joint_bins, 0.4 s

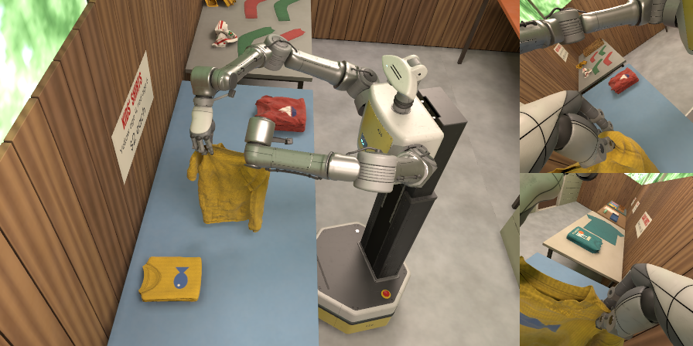R joints 108 36 -77 62 123 -67 -15, 742 17 483, -8 4 -100, 42 91 1, 0, tips 18 45 135, 27 55 136, 7 55 136, -12 51 131. L joints 124 57 -119 86 -13 64 102, 573 69 481, -1 0 -100, 20 98 0, 0, tips 19 -52 131, 26 -65 137, 5 -58 136, -11 -53 132. Torso joints 743. Base. Camera 877 1109 1590, -19 -64 -74, -97 23 4

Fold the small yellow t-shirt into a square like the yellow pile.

128 128 128 128 128 128 128 0 128 128 128 128 128 128 128 128 128 128 128 128 128 128 128 128 128 128 128 0 128 128 128 128 128 128 128 128 128 128 128 128 128 128 128 128
